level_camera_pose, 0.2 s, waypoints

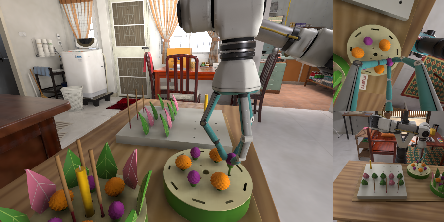R 140 222 307, 6 100 -6, 89 -8 -45, 15, tips 0 -12 197, 17 8 199, -8 7 198. Camera 1105, 0 35 94, 100 0 0
R535556327506600494589492455015t500500500i500500500m500500500

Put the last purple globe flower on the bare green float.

R535557327507600496589492455032t501524491i460478479m534482482
